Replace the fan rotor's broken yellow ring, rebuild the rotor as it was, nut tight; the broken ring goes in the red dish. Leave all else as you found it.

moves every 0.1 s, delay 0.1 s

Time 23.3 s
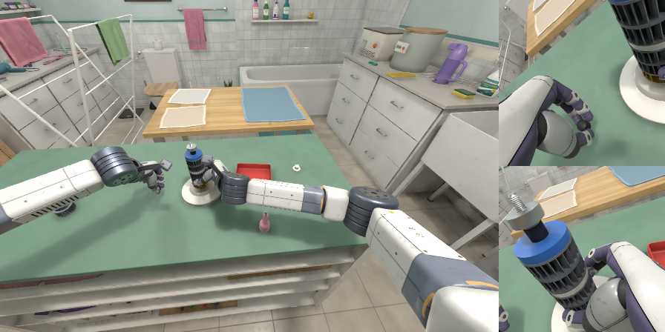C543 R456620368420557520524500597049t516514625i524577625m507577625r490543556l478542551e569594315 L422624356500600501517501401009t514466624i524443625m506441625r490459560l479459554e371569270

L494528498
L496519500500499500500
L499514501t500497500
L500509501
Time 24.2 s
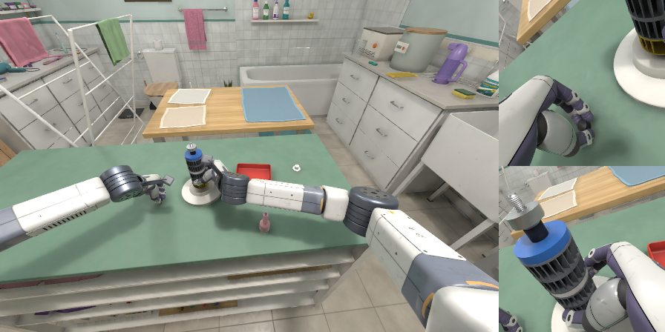C543 R456620368420557520524500597049t516514625i524577625m507577625r490543556l478542551e569594315 L420636355500600500518500402009t515466624i524443625m506441625r490459560l479459554e371574268

Lt501494498i500502499r499499499
Lt500497499i500501499m500502499
Lt500501500i500499500m500500499r501500500
Lt500503500i500497500m500498499r501501501
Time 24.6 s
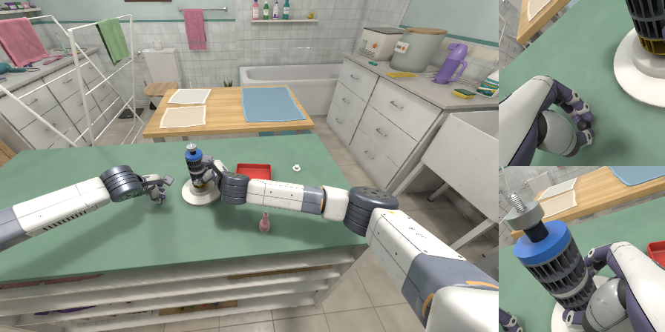C543 R456620368420557520524500597049t516514624i525577625m506577625r490543556l478542551e569594315 L420636355500600500518500402008t515466624i524444625m506441626r490458559l479459554e371574268

Lt500505501i500495501m500496500
Lt500511500i500489500m500490500r500501502l500501501
Lt500517500i500486500m500487500r499500502l500502503
Lt500518500i500489500m500491500r499500504l500501504
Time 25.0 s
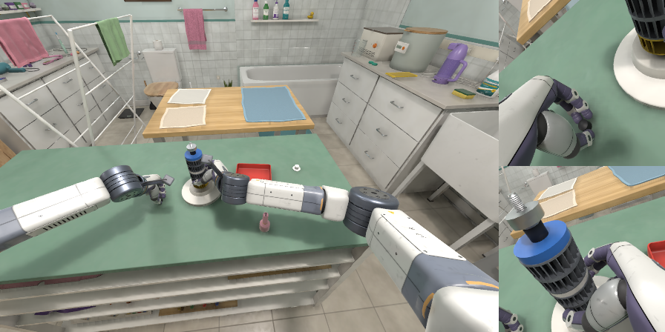C543 R456620368420557520524500597049t516514624i525577625m506577625r490543556l478542551e569594315 L420636355500600500518500402017t515469624i524438625m506436625r491459561l479459554e371574268

Lt501514499l500501504
Ll500500502
Lt501500500r500500502l500500501
L499499501t500494501i500498500
